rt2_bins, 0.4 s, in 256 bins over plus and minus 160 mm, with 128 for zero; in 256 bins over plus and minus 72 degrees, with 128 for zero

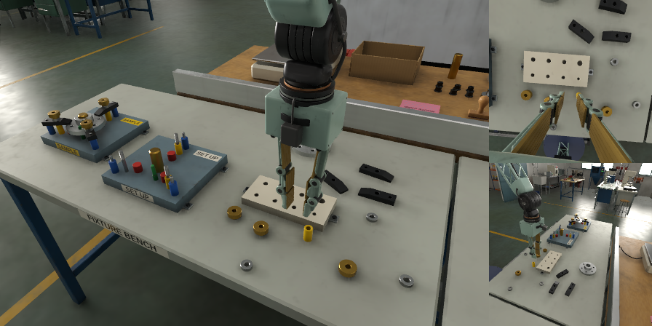R 794 -14 98, 0 1 -100, -5 -100 -1, 35. Base. Camera 287 -204 579, 69 43 -58, 50 -86 -5

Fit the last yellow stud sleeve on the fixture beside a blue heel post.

0 124 111 110 128 128 127 205 128 128 128
